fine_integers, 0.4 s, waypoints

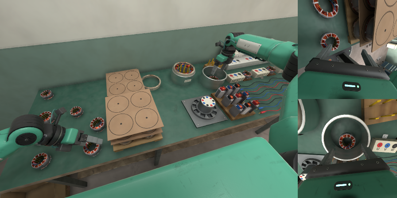R 653 -658 112, 0 0 -100, 25 -97 0, 89. L 369 163 115, -1 -53 -85, -34 -80 50, 98. Base. Head -16 50. Camera 129 -22 614, 62 -17 -77, -27 -96 0
65313,-65766,11208,31116,3964,21,8949,36860,16321,11529,25493,-4430,1183,9785,0,0,0,-2712,8698

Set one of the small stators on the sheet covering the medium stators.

65321,-65815,11170,31122,3963,18,8949,38200,18267,10176,29474,-7467,239,9785,14,5,2,-2708,8697
